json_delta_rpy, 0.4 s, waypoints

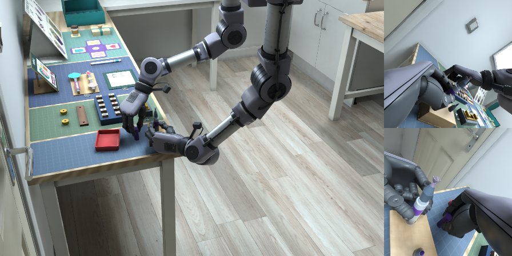R 369 -112 40, 1 2 -100, 79 62 2, 6, tips 15 36 124, 22 62 127, 5 54 124, -12 43 55, -28 40 50. L 299 -77 76, 14 -99 0, -99 -14 0, 9, tips 15 -35 124, 22 -59 125, 5 -59 125, -12 -43 55, -28 -40 51. Base. Camera 444 1184 854, -18 -83 -53, -98 21 1

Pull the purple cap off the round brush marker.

{"right": {"position": {"x": -1.0, "y": -0.1, "z": -5.3}, "rotation": {"roll": -0.1, "pitch": -0.2, "yaw": -0.1}, "grip": 0.00, "thumb": {"thumb_x": 2.5, "thumb_y": 9.5, "thumb_z": -2.5}, "index": {"index_x": -1.0, "index_y": -14.4, "index_z": -5.2}, "middle": {"middle_x": 0.0, "middle_y": 1.5, "middle_z": 1.5}, "ring": {"ring_x": 0.2, "ring_y": -0.8, "ring_z": 0.6}, "little": {"little_x": 0.3, "little_y": -0.4, "little_z": 0.0}}, "left": {"position": {"x": -0.3, "y": 0.3, "z": 0.1}, "rotation": {"roll": 0.2, "pitch": -0.2, "yaw": 0.3}, "grip": 0.00, "thumb": {"thumb_x": 4.8, "thumb_y": -33.7, "thumb_z": -16.6}, "index": {"index_x": -2.0, "index_y": 18.9, "index_z": -8.0}, "middle": {"middle_x": 0.0, "middle_y": 15.5, "middle_z": -8.0}, "ring": {"ring_x": 0.3, "ring_y": 1.2, "ring_z": 1.2}, "little": {"little_x": 0.4, "little_y": 0.8, "little_z": 0.7}}}
